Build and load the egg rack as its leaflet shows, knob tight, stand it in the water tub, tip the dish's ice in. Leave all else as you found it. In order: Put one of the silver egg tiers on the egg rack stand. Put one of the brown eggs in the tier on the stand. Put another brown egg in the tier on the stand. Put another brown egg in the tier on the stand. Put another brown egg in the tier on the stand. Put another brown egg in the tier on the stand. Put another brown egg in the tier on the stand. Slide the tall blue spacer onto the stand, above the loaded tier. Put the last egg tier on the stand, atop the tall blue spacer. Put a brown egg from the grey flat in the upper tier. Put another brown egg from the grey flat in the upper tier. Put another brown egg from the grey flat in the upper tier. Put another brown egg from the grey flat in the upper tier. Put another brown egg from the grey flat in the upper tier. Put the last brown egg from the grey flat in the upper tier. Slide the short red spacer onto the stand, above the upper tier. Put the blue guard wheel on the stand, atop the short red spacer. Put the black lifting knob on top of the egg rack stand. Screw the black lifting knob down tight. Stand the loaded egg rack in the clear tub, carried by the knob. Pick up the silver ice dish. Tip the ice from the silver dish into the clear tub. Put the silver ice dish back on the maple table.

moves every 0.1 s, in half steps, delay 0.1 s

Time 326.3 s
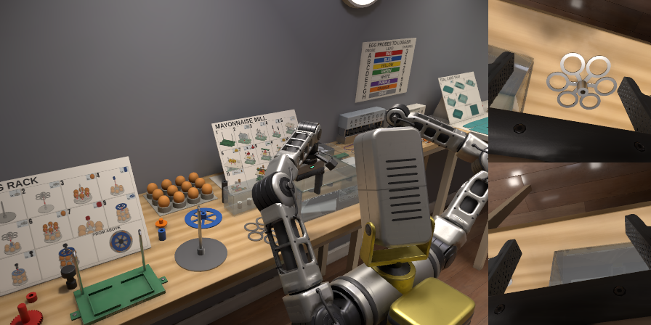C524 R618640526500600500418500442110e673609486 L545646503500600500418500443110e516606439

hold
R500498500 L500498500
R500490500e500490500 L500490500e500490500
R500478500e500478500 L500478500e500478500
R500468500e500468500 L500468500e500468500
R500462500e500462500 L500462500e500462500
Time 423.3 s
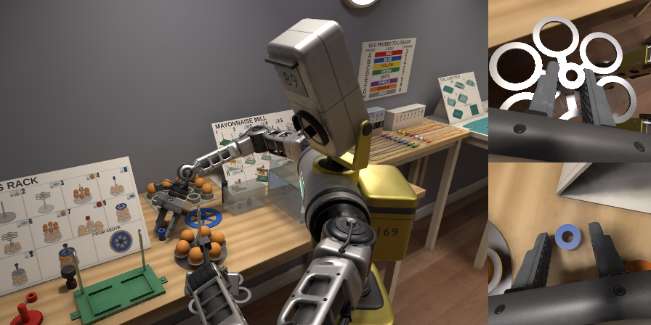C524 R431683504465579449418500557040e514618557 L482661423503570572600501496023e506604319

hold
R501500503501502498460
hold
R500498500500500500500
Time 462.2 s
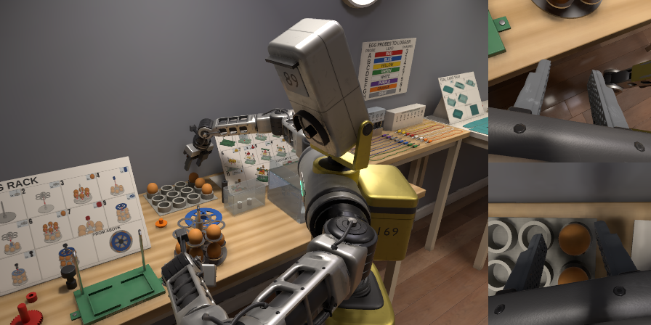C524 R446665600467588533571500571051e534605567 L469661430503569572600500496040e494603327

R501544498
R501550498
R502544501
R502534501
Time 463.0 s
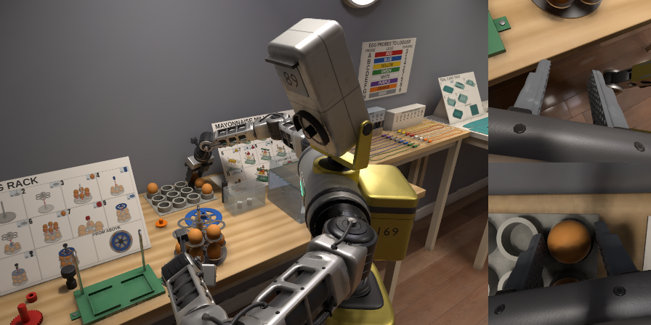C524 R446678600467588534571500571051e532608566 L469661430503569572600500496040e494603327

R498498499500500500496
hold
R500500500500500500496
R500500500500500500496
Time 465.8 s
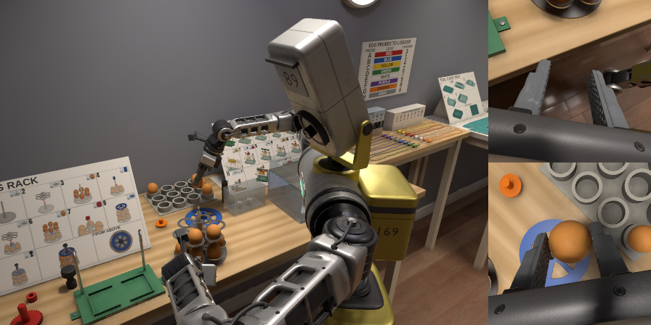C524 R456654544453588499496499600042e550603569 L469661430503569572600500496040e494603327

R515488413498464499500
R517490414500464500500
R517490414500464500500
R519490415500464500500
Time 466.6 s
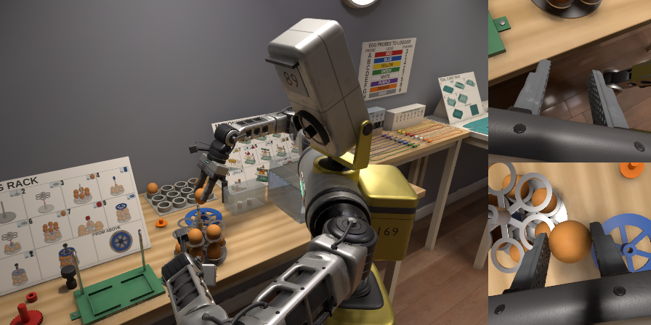C524 R464649507461589474444500583042e540604568 L469661430503569572600500496040e494603327

R513492439500474500500
R509496464500486500500
R504498488
R500500500497500501500
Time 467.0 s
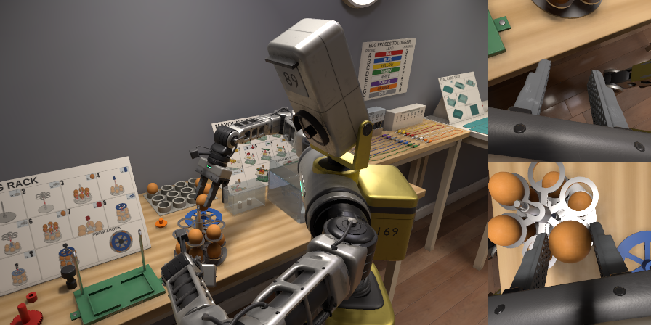C524 R466648498465589470435499576042e535604567 L469661430503569572600500496040e494603327

R499500502e503480499
R500500500500500500500
hold
R500504500
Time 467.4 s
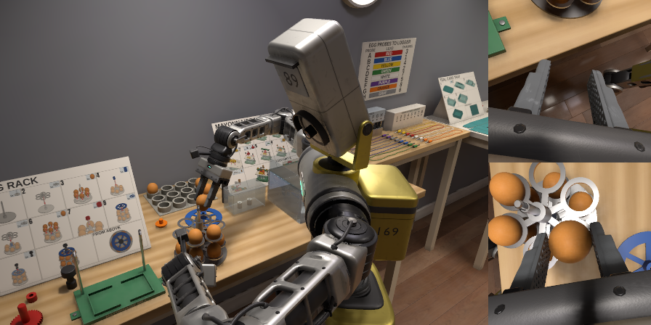C524 R466648498464588469434500575042e536604567 L469661430503569572600500496040e494603327

R499524502500498500500
R497546501
R497548501500498500500
R500540500
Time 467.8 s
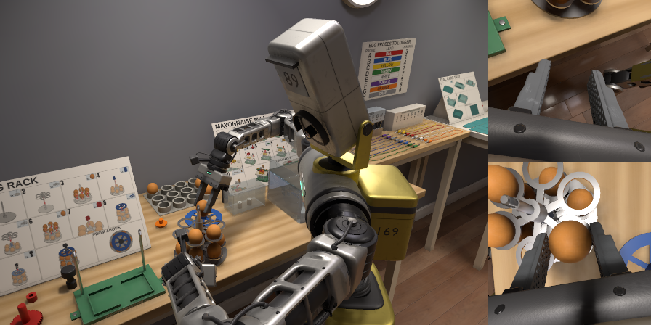C524 R466656498465588469433500575042e535606567 L469661430503569572600500496040e494603327

R500528500
R500518500
R500510500
R500504500500500500510
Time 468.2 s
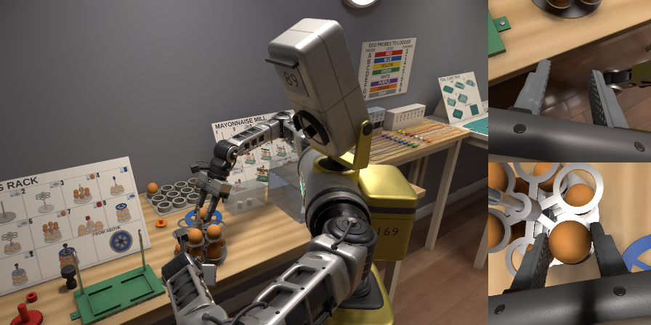C524 R466660498465588469433500574042e535607567 L469661430503569572600500496040e494603327

R500500500500500500509
hold
hold
hold
hold
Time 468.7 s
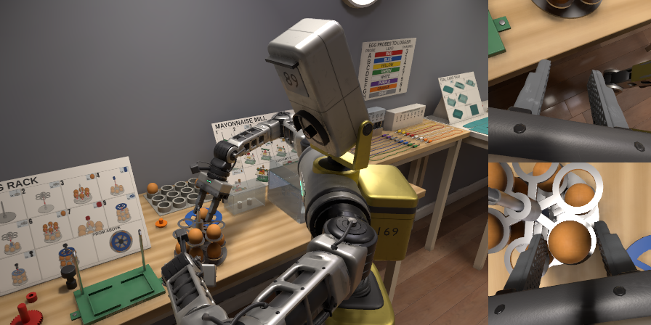C524 R466660498465588469433500574051e535607567 L469661430503569572600500496040e494603327

R500466500
R498430504
R494418517500506500500
R486424536500514500500
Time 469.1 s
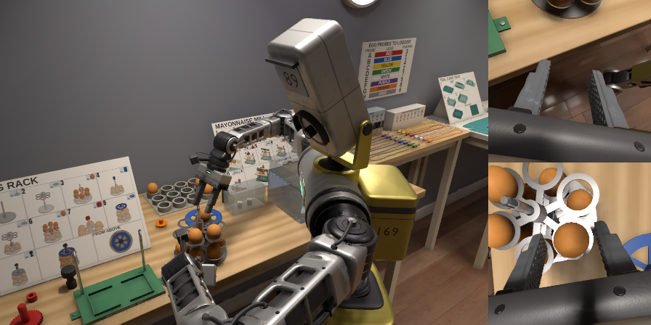C524 R465649500464588470435500576051e536605567 L469661430503569572600500496040e494603327

R478430556500520500500
R470436572500526500500
R459456580500530500500
R448480584500530500500
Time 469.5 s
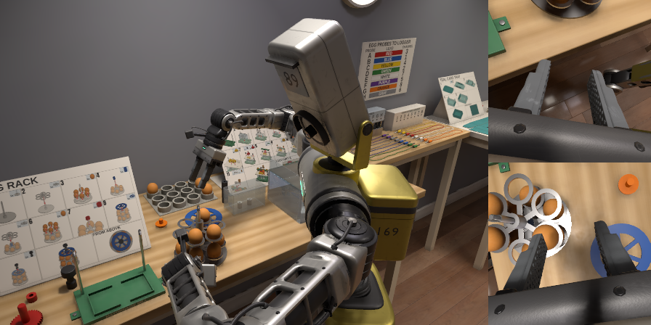C524 R459635514459588476450500587051e539602568 L469661430503569572600500496040e494603327

R440508582500530500500
R435530579500530500500
R434540576500530500500e477502497
R434544576502528501500
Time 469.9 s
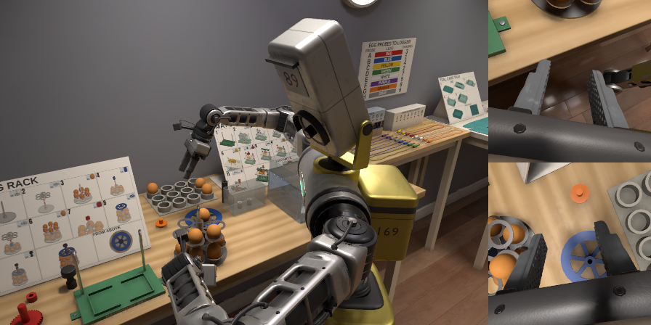C524 R445640532456588486471501596051e535603567 L469661430503569572600500496040e494603327

R435544575502528501500
R435546575502528501500
R434544576502528501500
R435544575502528501500
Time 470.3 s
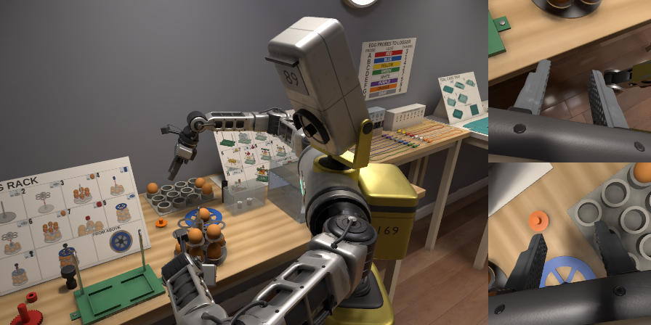C524 R431649549454589496491500600051e527605564 L469661430503569572600500496040e494602327

R435544575502528501500
R435544575502528501500
R435544575502528501500
R436542573501526503500
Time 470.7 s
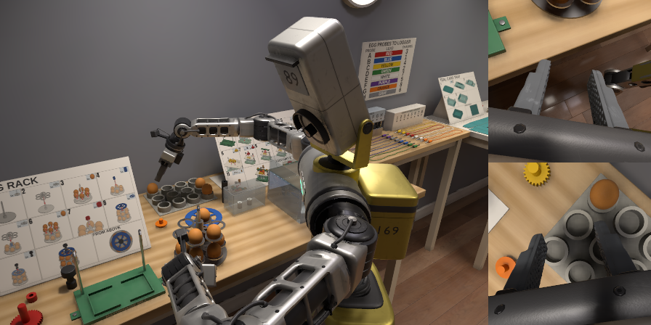C524 R417659565454589506512500599051e514609558 L469661430503569572600500496040e494602327

R447536560502522501500
R460528547502518501500
R477514524502510501500
R492504507
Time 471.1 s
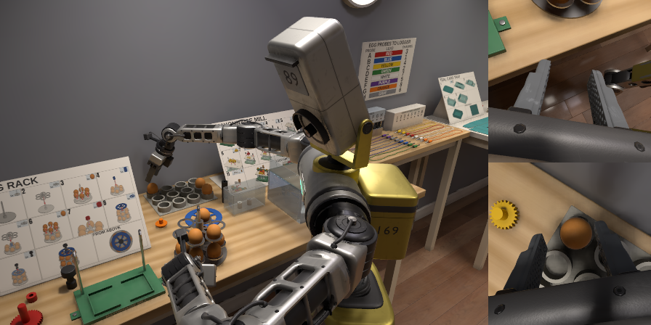C524 R408665575455589511525500597051e502611549 L469661430503569572600500496040e494602327

R497500501
hold
hold
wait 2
R500524500
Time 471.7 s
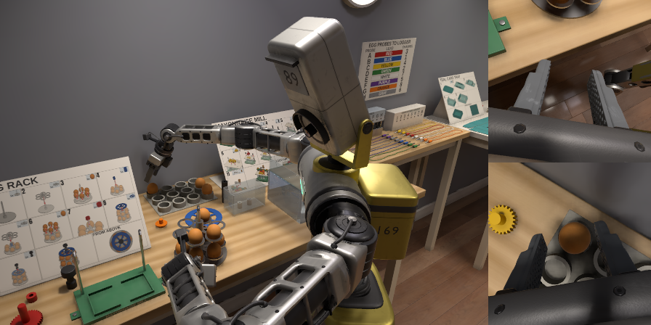C524 R408664575455588512525500597051e502611549 L469661430503569572600500496040e494602327

R499546502
R499552502
R499544502
R499532502
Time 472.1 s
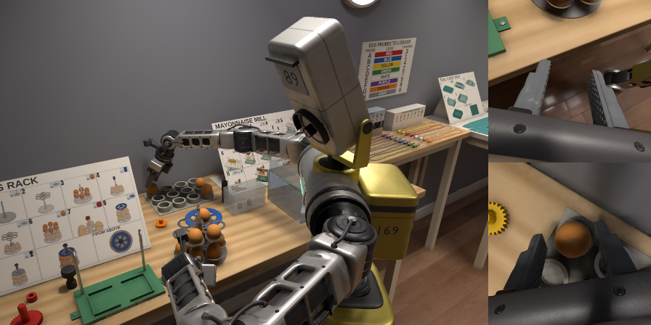C524 R408673576455588512525500597051e501616547 L469661430503569572600500496040e494602327

R500522500
R500512500
hold
R500500500
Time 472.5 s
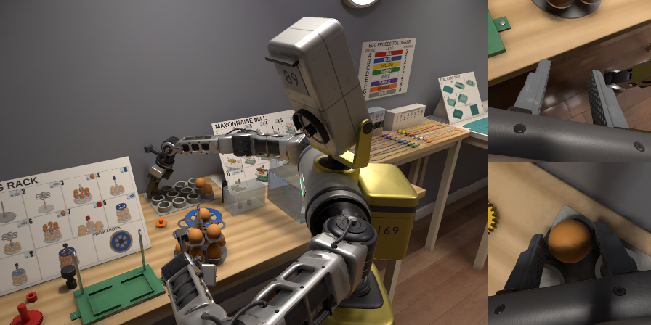C524 R408678576455588512525500597051e500617546 L469661430503569572600500496040e494602327

R502500501500500500496
hold
R500500500500500500496
R500500500500500500496
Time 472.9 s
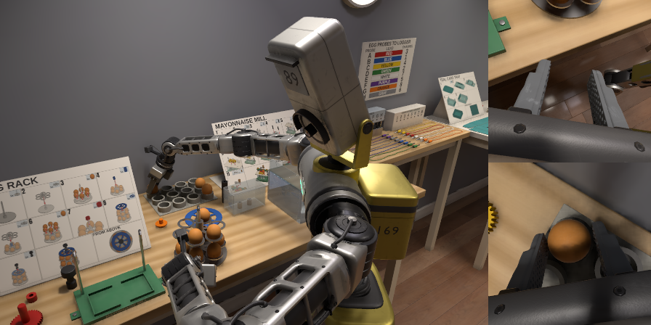C524 R408678576455588512525500597046e500617546 L469661430503569572600500496040e494602327

R500500500500500500496
R500500500500500500496
hold
R499500502500500500496
R499500502500500500496
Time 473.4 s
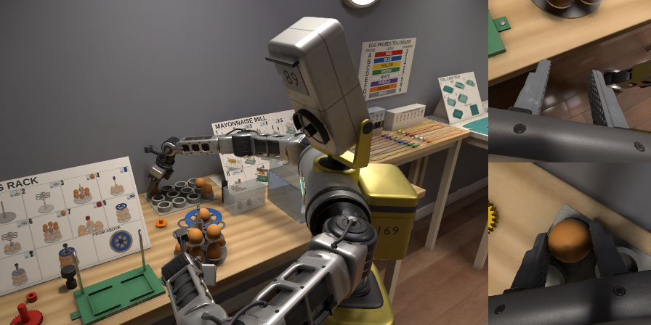C524 R408678576455588512525500597041e500617546 L469661430503569572600500496040e494602327

R500500500500500500505
hold
hold
R500462500
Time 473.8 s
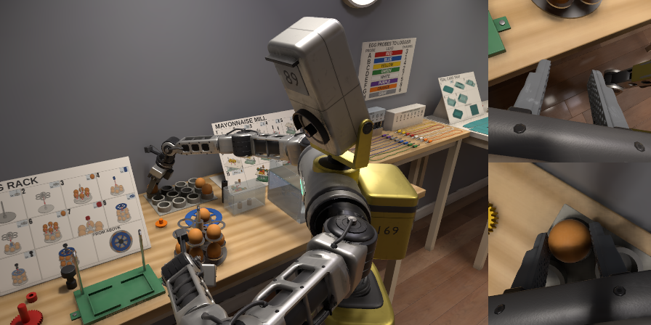C524 R408678576455588512525500597041e500617546 L469661431503569572600500496040e494602327

R501426498
R505418489500496500500
R512436477500490500500
R525458452500478500500e541476539
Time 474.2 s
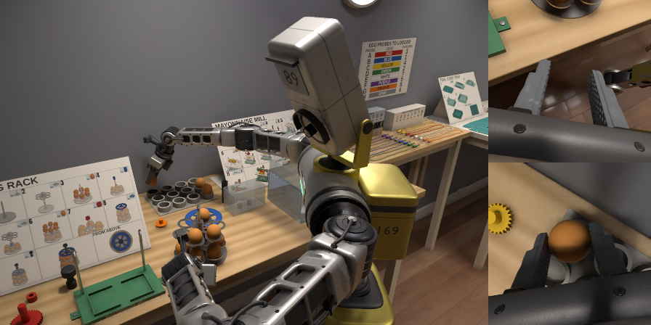C524 R409664574454588511523499597041e504611551 L469661430503569572600500496040e494602327

R536476429500468500500
R544484419498464499500
R544486414498462499500
R545488413498460499500
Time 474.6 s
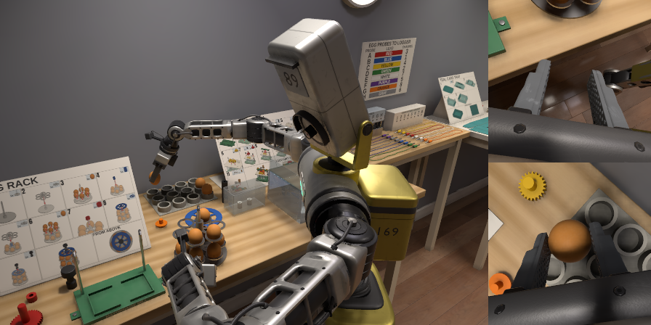C524 R417658559453588501500499600041e516608559 L469661430503569572600500496040e494603327

R545488413498460499500
R545486413498460499500
R546486414500460500500
R546488414500460500500
